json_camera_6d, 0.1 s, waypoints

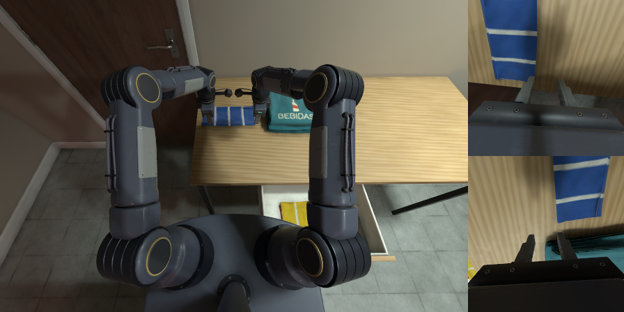R 103 -179 871, 0 42 91, 0 -91 42, 42. L -106 -178 871, 0 42 91, 0 91 -42, 41. Base. Head 0 60. Camera 1592, 0 -49 -87
{"right": {"position": [0.103, -0.179, 0.871], "rotation": [-1.000, 0.002, -0.001, -0.002, -0.908, 0.420], "gripper": 0.042}, "left": {"position": [-0.106, -0.178, 0.871], "rotation": [1.000, -0.002, -0.003, 0.000, 0.906, -0.424], "gripper": 0.041}, "base": [0.000, 0.000, 0.000], "head": [-0.001, 1.052]}

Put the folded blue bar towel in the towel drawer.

{"right": {"position": [0.104, -0.179, 0.870], "rotation": [-1.000, 0.001, -0.004, -0.002, -0.908, 0.419], "gripper": 0.042}, "left": {"position": [-0.106, -0.178, 0.871], "rotation": [1.000, -0.001, -0.001, 0.000, 0.906, -0.423], "gripper": 0.041}, "base": [0.010, 0.028, 0.000], "head": [0.012, 1.052]}
